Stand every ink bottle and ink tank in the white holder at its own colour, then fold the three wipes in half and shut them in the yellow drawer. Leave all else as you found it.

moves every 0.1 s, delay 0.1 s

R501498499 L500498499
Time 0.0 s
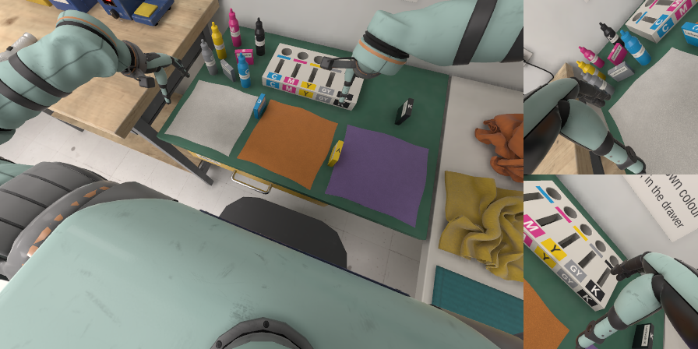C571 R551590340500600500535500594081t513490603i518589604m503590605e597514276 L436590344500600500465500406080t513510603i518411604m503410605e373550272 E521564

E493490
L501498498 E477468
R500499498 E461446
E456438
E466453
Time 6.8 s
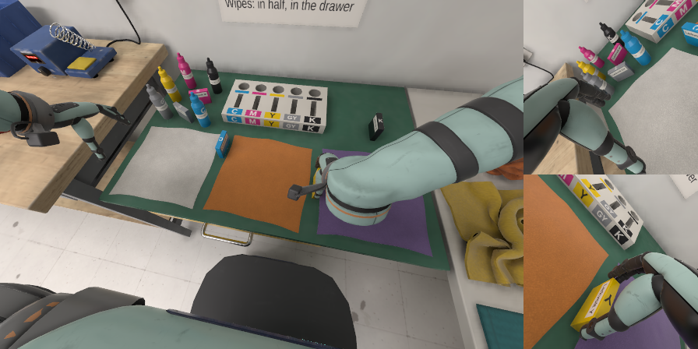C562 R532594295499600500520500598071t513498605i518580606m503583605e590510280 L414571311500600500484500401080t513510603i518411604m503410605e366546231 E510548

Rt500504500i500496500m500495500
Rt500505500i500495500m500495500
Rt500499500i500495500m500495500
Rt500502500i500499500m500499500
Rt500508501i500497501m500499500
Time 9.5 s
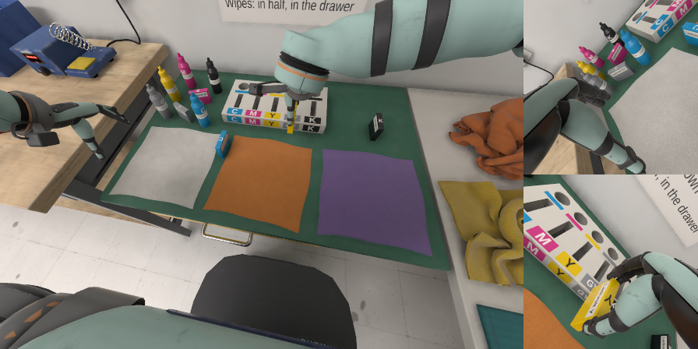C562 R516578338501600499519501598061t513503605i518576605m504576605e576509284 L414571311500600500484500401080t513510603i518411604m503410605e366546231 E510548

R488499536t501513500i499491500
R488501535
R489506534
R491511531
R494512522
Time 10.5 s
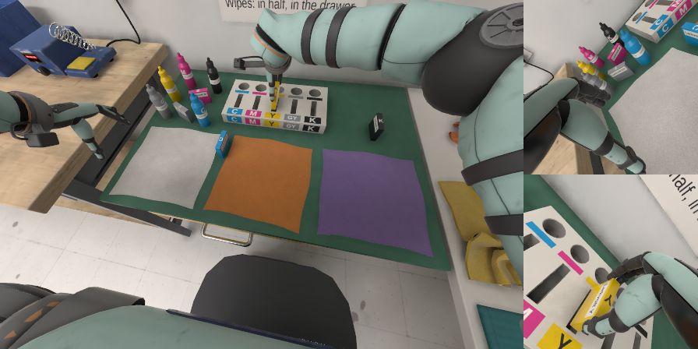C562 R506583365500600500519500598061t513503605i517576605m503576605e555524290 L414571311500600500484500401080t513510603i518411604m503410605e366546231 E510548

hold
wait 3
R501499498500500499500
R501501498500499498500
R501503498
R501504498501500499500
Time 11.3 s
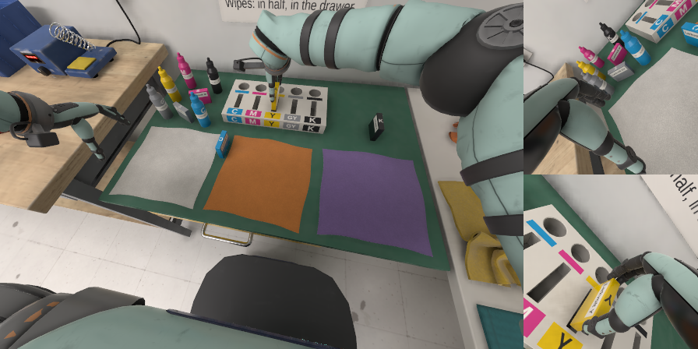C562 R506584365502600500519500598061t513503605i517576605m503576605e555524290 L414571311500600500484500401080t513510603i518411604m503410605e366546231 E510548

R501503498
R501503498500500500500
R501504499
R501504499
R501504498
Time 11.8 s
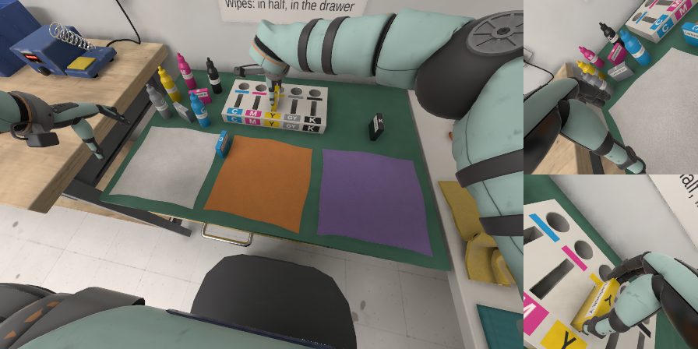C562 R506587365503600501518499598061t513503605i517576605m503576605e554526291 L414571311500600500484500401080t513510603i518411604m503410605e366546231 E510548

R501504498
R501504499
R501503499
R501503498
R501504498
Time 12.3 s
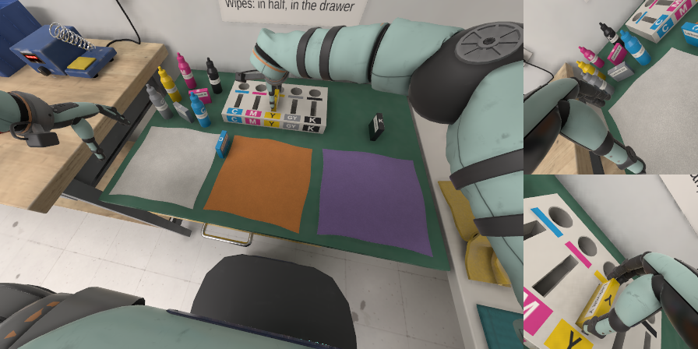C562 R507590365503600501519499598061t513503605i517576605m503576605e554527291 L414571311500600500484500401080t513510603i518411604m503410605e366546231 E510548

R501504498
R501504499
R500503499
R500502498
hold
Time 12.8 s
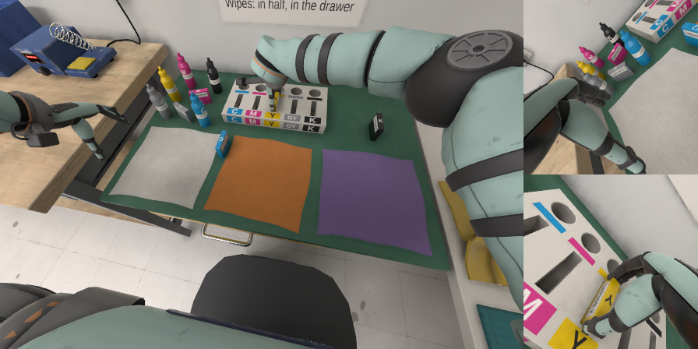C562 R506593365503600501518499598061t513503605i517576605m503576605e554529291 L414571311500600500484500401080t513510603i518411604m503410605e366546231 E510548

R501498499
hold
hold
hold
hold
hold
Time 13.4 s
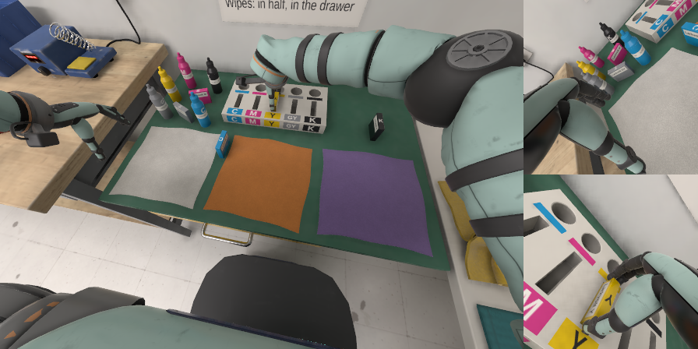C562 R506592365503600501518499598061t513503605i517576605m503576605e554529291 L414571311500600500484500401080t513510603i518411604m503410605e366546231 E510548

R501499498t500508500i500495500m500497500
Rt500501500i500499500m500499500
Rt500499500i500501500m500501500
Rt500499500i500502500m500502500
Rt500498500i500502500m500503500
Rt500498500i500503500m500503500
Rt500493500i500508500m500508500
Rt500493500i500507500
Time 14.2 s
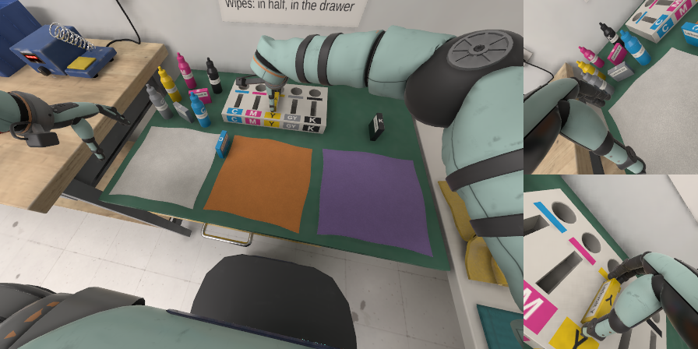C562 R507593365503600501518499598067t513500605i517578605m503579605e554529291 L414571311500600500484500401080t513510603i518411604m503410605e366546231 E510548

Ri500506500
hold
Rt500499500m500501500
hold
R501494499
R501483498
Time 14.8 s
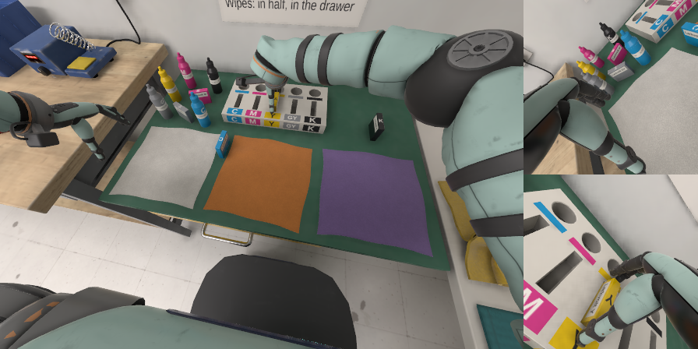C562 R506593365503600501518499598081t513493604i518587605m503586606e554529291 L414571311500600500484500401080t513510603i518411604m503410605e366546231 E510548

R507475496
R521474493500500502500
R534479489499500503500
R541488487
R543495486
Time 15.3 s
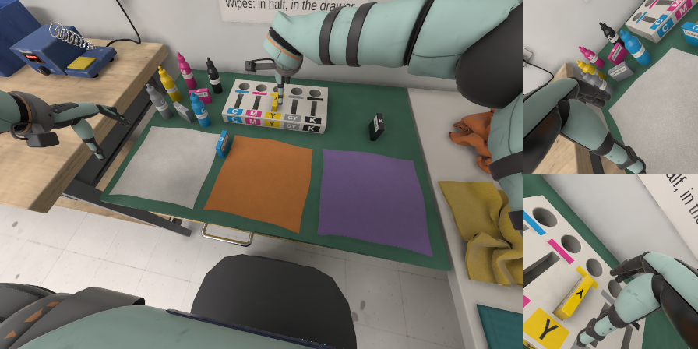C562 R515582363501600501518499598081t513493604i517587605m503586606e565520290 L414571311500600500484500401080t513510603i518411604m503410605e366546231 E510548

R543498485
R543498484
R543498484
R543499484
R543499484
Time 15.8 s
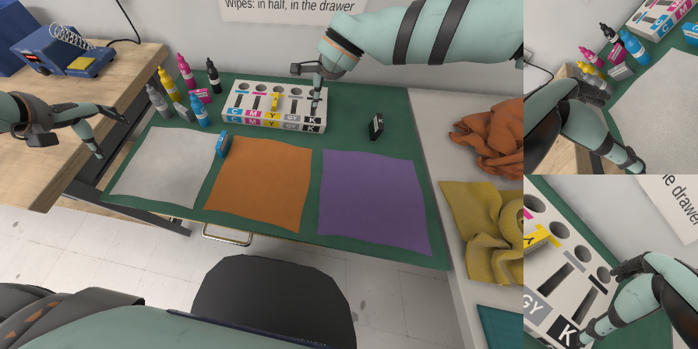C562 R538581355500600500518500598081t513493604i517587605m503586606e587515283 L414571311500600500484500401080t513510603i518411604m503410605e366546231 E510548

R542499484
R542498484
R542498484
R542499484
R542502485
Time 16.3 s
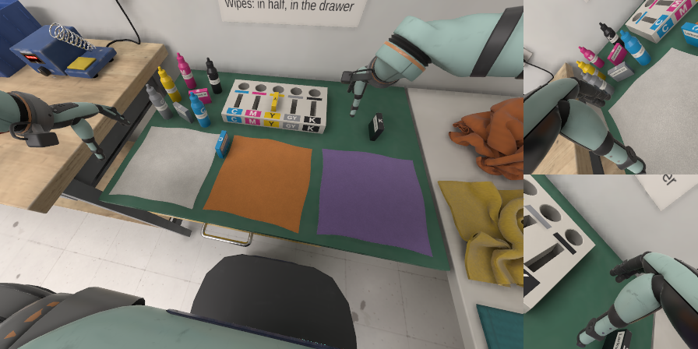C562 R561581347500600500518500598081t513493604i517587605m503586606e605513271 L414571311500600500484500401080t513510603i518411604m503410605e366546231 E510548

R540507486
R534511489
R524512492
R514509495
R506504498
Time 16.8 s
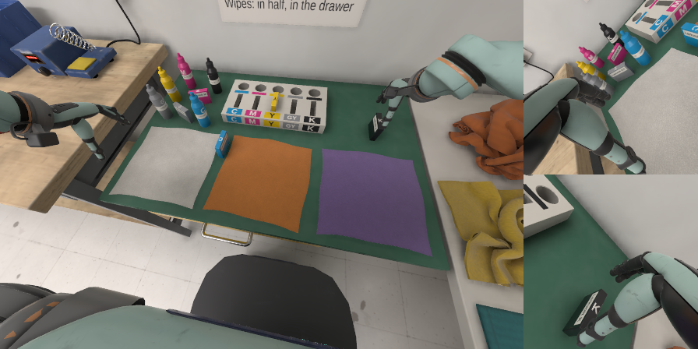C562 R580586341500600500518500598081t513493604i517587605m503586606e617516260 L414571311500600500484500401080t513510603i518411604m503410605e366546231 E510548

hold
hold
hold
hold
R500502499
R500507499
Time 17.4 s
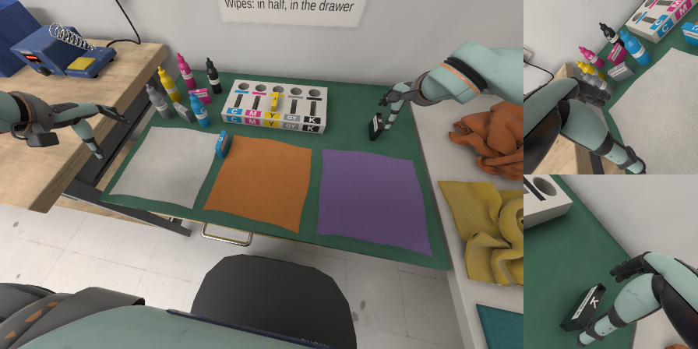C562 R582587341500600500518500598081t513493604i517587605m503586606e617517260 L414571311500600500484500401080t513510603i518411604m503410605e366546231 E510548

R499510499500501501500
R499512499
R500510499
R500506498
R500502498
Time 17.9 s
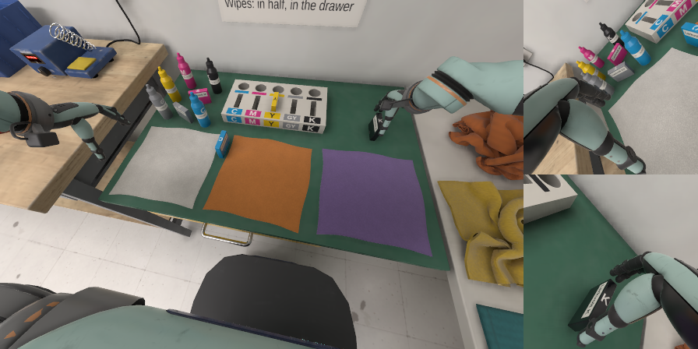C562 R581593341499600500519500598081t513493604i517587605m503586606e617520261 L414571311500600500484500401080t513510603i518411604m503410605e366546231 E510548

hold
hold
Rt500505500i500495500m500496499
hold
Rt500504500i500495500m500495500
Ri500495500m500494500
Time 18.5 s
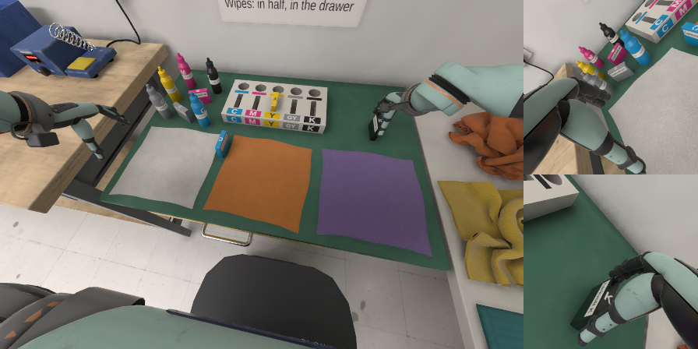C562 R581594341500600500519500598078t513494604i517584605m503584605e617520261 L414571311500600500484500401080t513510603i518411604m503410605e366546231 E510548

Rt500501500i500495500m500494501
Rt500501499i500495500m500495500
Rt500503499i500495500m500495500
Rt500504500i500495500m500495500
Rt500504500i500495500m500495500
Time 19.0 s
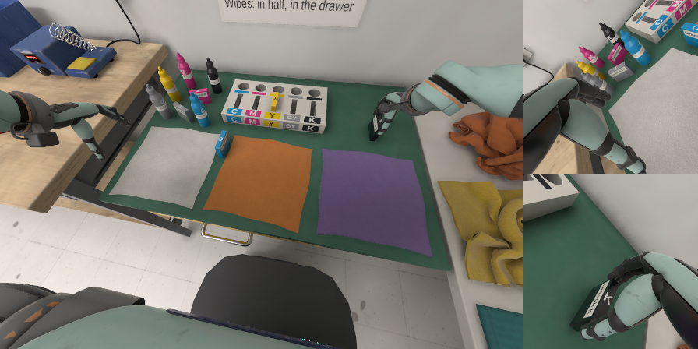C562 R581594341500600500519500598065t513499605i517576605m503576605e617520261 L414571311500600500484500401080t513510603i518411604m503410605e366546231 E510548

Ri500499500m500499500
Rt500509501i500496500m500499500
Rt500515501i500493501m500497500
Rt500516500i500491500
Ri500490500m500495499
hold
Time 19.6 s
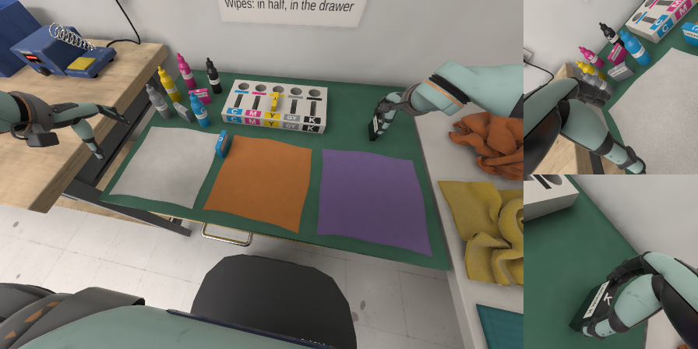C562 R581594341500600500519500598061t513501605i517574606m503575605e617520261 L414571311500600500484500401080t513510603i518411604m503410605e366546231 E510548

Rm500494499
Rm500495500
R500493499
R500484499
R496475500
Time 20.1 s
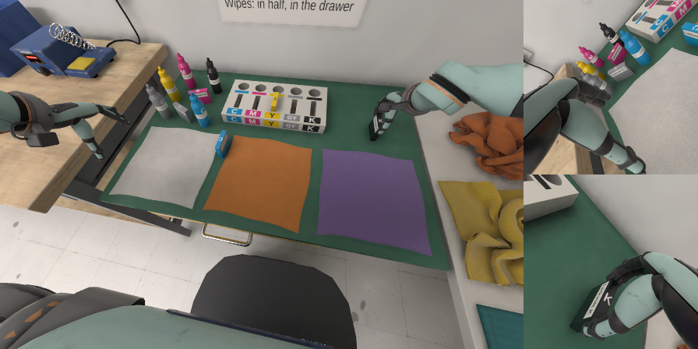C562 R581593341499600500519500598061t513501604i518574605m503574605e617520261 L414571311500600500484500401080t513510603i518411604m503410605e366546231 E510548

R489470504
R481472508
R473479511
R468486513501500500500
R466493514
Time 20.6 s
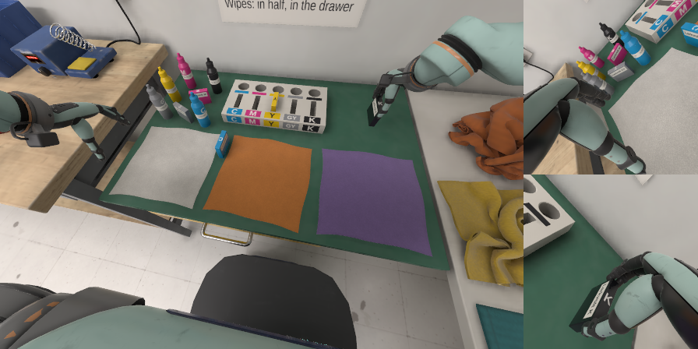C562 R573580344499600500519501598061t513501604i518574605m503574605e613514264 L414571311500600500484500401080t513510603i518411604m503410605e366546231 E510548

R466497514502499499500
R466498514503499499500
R465499513
R466499513503499499500
R467500514
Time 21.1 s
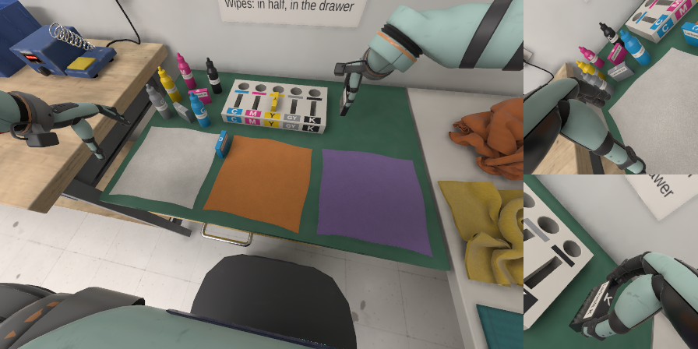C562 R554579352501600502519498598061t513501604i518574605m503574605e599514276 L414571311500600500484500401080t513510603i518411604m503410605e366546231 E510548

R467504513t502515501
R473508510
R482509506
R491506502
hold
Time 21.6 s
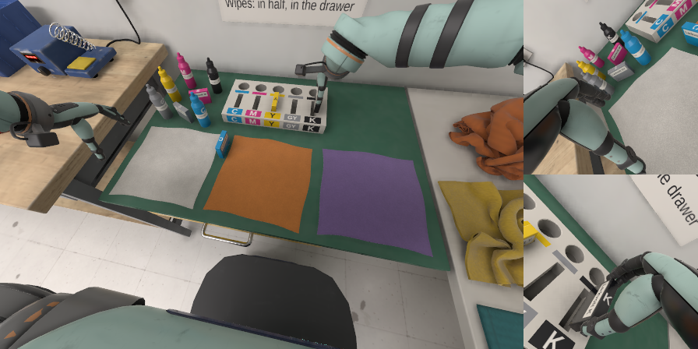C562 R538582359502600504518496598060t514501605i518574605m503574605e586517284 L414571311500600500484500401080t513510603i518411604m503410605e366546230 E510548

R501499499
hold
Rt500515500
R501500499
R502502499498499501500
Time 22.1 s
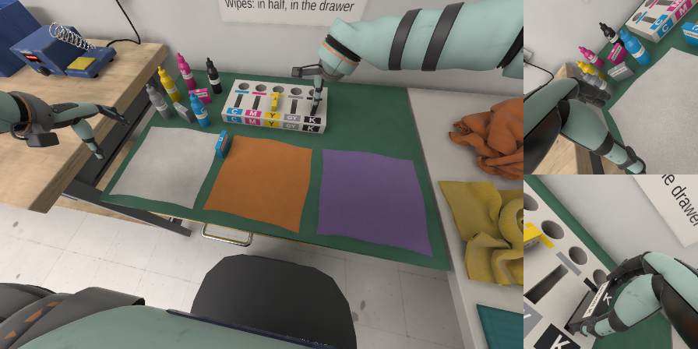C562 R537583359502600505518495598060t514501605i518574605m503574605e585518285 L414571311500600500484500401080t513510603i518411604m503410605e366546231 E510548

R502503499497499501500
R502503499
R501503499
R500503499
R501504499
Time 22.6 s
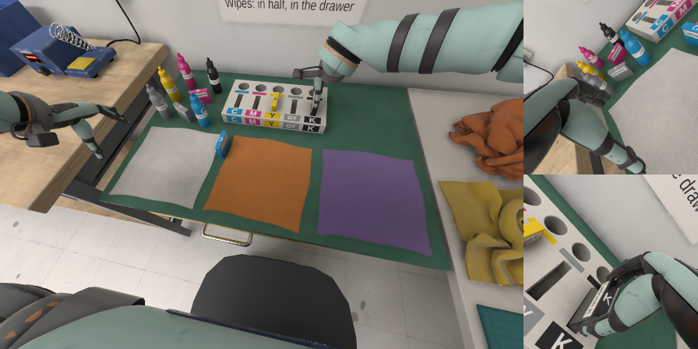C562 R537586360501600502517498599060t514501605i518574605m503574605e585520285 L414571311500600500484500401080t513510603i518411604m503410605e366546231 E510548

R501505499
R501504499
R501503499500500500500t499515500
R501503499
R501503499
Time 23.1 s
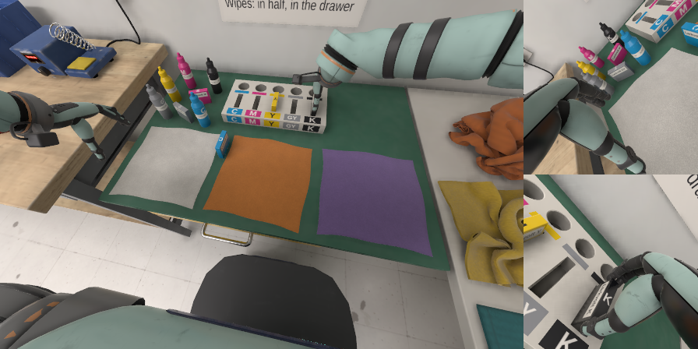C562 R537589360501600501517498599060t513501605i518574605m503574605e585521286 L414571311500600500484500401080t513510603i518411604m503410605e366546231 E510548

R501504499
R501504499
R501503499
R501503499
R501503499
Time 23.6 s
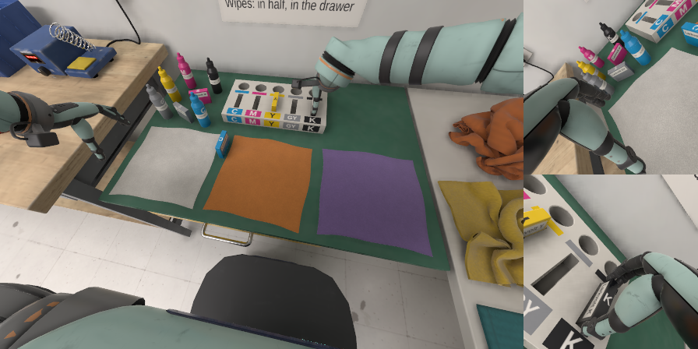C562 R537592360501600501517498599060t513501605i518574605m503574605e584523286 L414571311500600500484500401080t513510603i518411604m503410605e366546231 E510548

hold
hold
Rt499513500i500492500 L508498501t500499500i500501500m500501500
Rt500506500i500496500m500498500 L515498504t500496501i500503501
R501500499t500499500i500501500m500501500 L521499506500501500500t500483504i500511503m500507501
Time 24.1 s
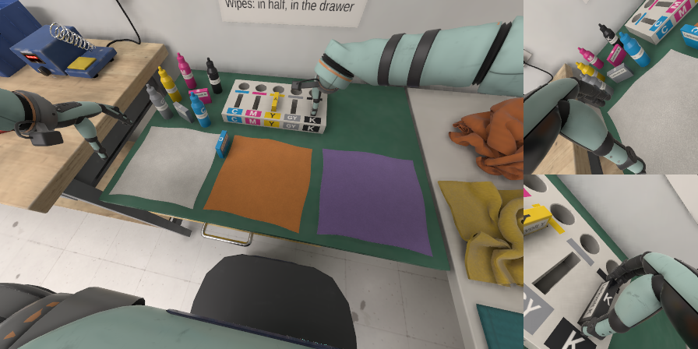C562 R538592360501600501517498599061t513501605i518574605m503574605e584524286 L416571311500600500484500401080t513510603i518412604m503411605e366545232 E510548

R501498498t500499500 L525499507t500499500i500501500m500502500
R501488498t500498500i500502500m500502500 L526499507501501500500i500499500
R502477497500500500500t500498500i500502500m500503500 L527500507
R512472490t500497500i500504500m500504500 L527500506500501500500
R523472483499499500500t500493499i500508500m500510500 L526501506t500501500
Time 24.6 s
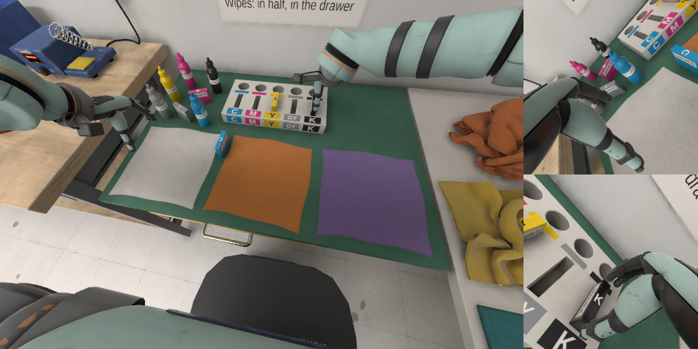C562 R538586359501600501517498599066t513498604i518576605m503577605e585521285 L430572316499600500482500402080t513507604i518413605m503413605e368533243 E510548

R531478477t500495500 L527501506501501499500
R533483474499499501500i500507500 L527502506
R534486473 L526503506500501500500
R534488473499500500500 L525504506500501500500
R533490472 L525504506
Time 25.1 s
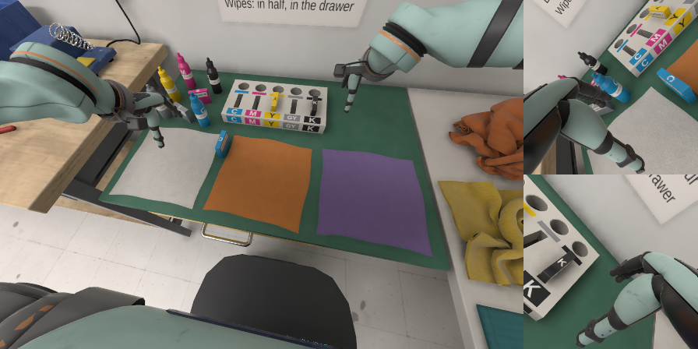C562 R555576346500600501515499599081t513492604i518586605m503586606e601512273 L444574320499600500481499402080t513508604i518413605m503413605e378513256 E510548

R533490471 L525505506
R533491470 L525506506
R533492469 L526506505501501499500
R533493469 L525507504
R532494469 L523509505e525498522
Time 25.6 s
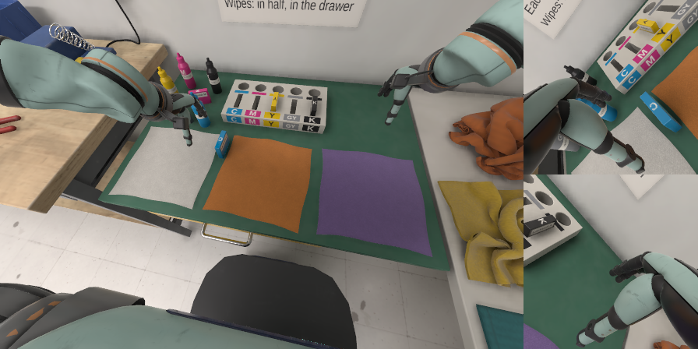C562 R573572331500600501516499599081t513492604i518586605m503586606e617509255 L458579324500600500480500402080t513508604i518413605m503413605e394499268 E510548

R532495469 L521513504500500500500e520506523
R530497470 L518516503e517510522
R523498477 L513513502e512510517
R514498484 L508508501e507508511
R506498492 L503503500
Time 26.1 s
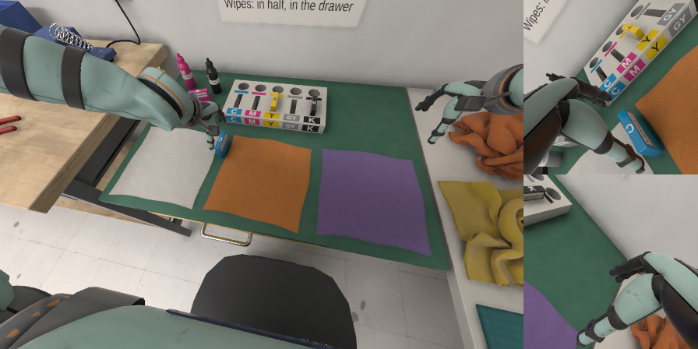C562 R588571317500600501516499599081t513492604i518586605m503586605e627511235 L467586327499600500480500402080t513508604i518413605m503413605e404501279 E510548

hold
L499499499
hold
R500499498
hold
L499497499
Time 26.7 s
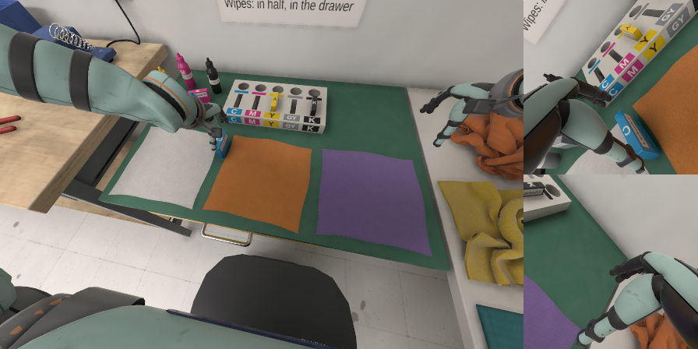C562 R589571315500600500516500599081t513492604i518586605m503586606e628512232 L468587327500600500480500402080t513508604i518413605m503413605e405502280 E510548

L498497498
hold
L499498499
hold
hold
L500501499
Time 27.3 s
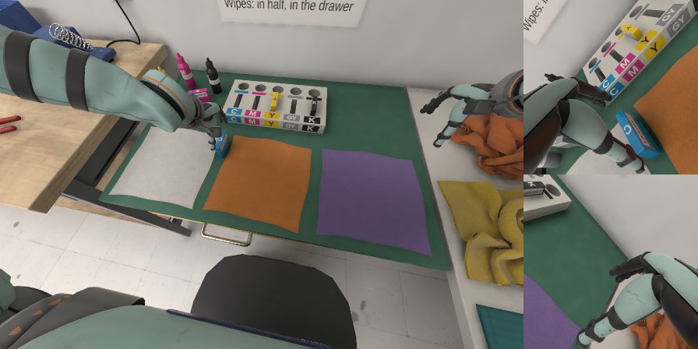C562 R590571315500600500516500599081t513492604i518586605m503586606e628512232 L468586327500600500480500402080t513508604i518413605m503413605e405502279 E510548

L500505499e499507505
L499508499e498511506
L499509500e499510506
L499509500
L499509500
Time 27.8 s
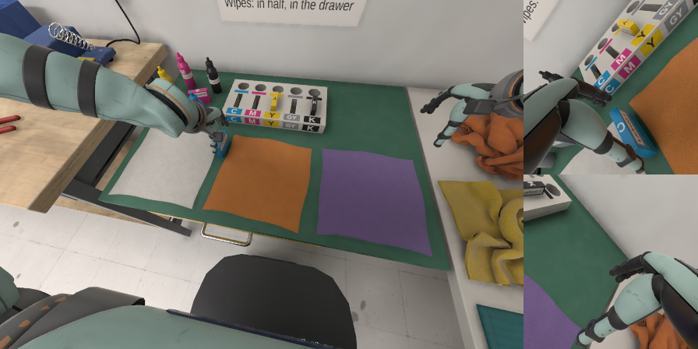C562 R590571315500600500516500599081t513492604i518586605m503586606e628512232 L468591327500600500480500402080t513508604i518413605m503413605e404505281 E510548

L500507499
L500504499
L499501499500501500500
hold
hold
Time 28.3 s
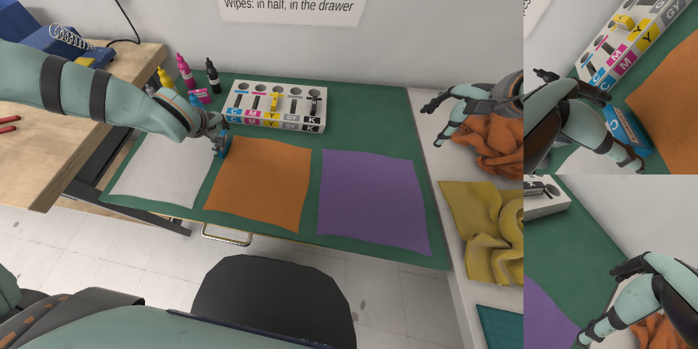C562 R589571315500600500516500599081t513492604i518586605m503586606e628512232 L468594327500600500479500402080t513508604i518413605m503413605e405507283 E510548

L500499499
Lt500497500i500502500m500503500
Lt500495500i500504500m500505500
Lt500495500i500504500m500505500
Lt500495500i500505500m500505500
Lt500495500i500505500m500505500
Lt500495500i500505500m500505500
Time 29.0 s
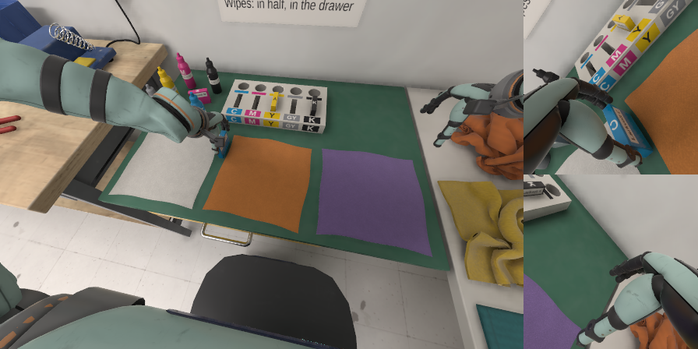C562 R590571315500600500516500599081t513492604i518586605m503586606e628512232 L468594327500600500479500402071t513502604i518418605m503418605e405507283 E510548

Lt500494500i500505500m500505500
Lt500494500i500505500m500505500
Lt500499500i500501500m500501500
Lt500494500i500503500m500501500
Lt500488501i500506501m500503500
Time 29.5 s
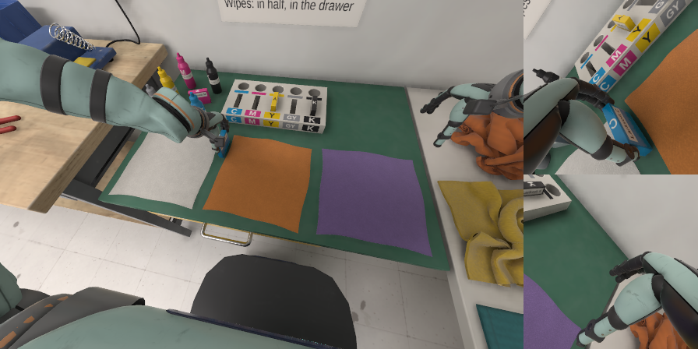C562 R590571315500600500516500599081t513492604i518586605m503586606e628512232 L468594327500600500479500402062t513498604i518424605m504423605e405507283 E510548

Lt500483500i500509501m500504500
Lt501485500m500505500
Li500510500m500506500
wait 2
L499488499
L499475499
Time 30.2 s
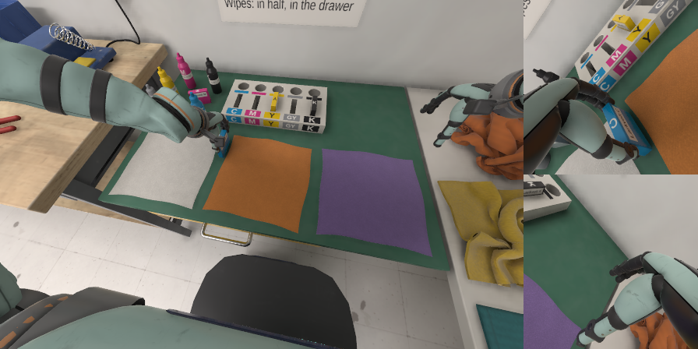C562 R590571315500600500516500599081t513492604i518586605m503586606e628512232 L468594327500600500479500402060t513497605i518424606m504424605e405507283 E510548

L500465498
R499498499 L500458498
L498455498e489490484
L497456497
L496456496
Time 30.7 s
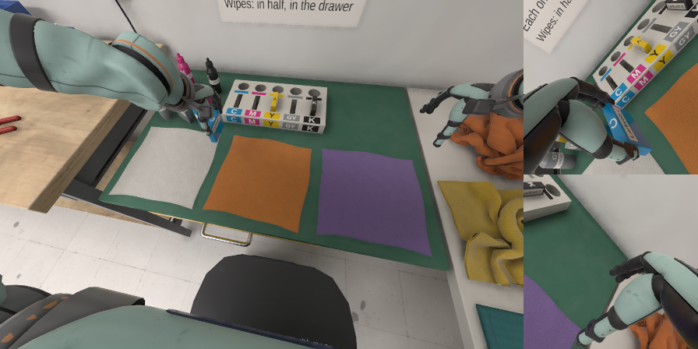C562 R589571316500600500516500599081t513492604i518586605m503586606e628512232 L467573327500600500479500402060t513497605i518424605m504424605e400500275 E510548

L496458496
L497467497
L498479497
L499489498
hold
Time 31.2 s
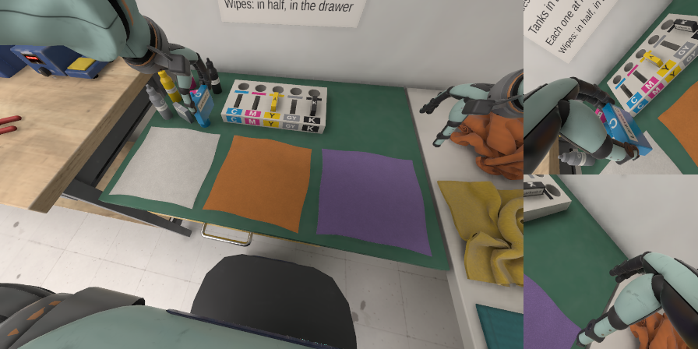C562 R589571316500600500516500599081t513492604i518586605m503586605e628512232 L466556325500600500479500402060t513497605i518424605m504424605e396497268 E510548

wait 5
L500499499
hold
hold
L488499497
L476499496
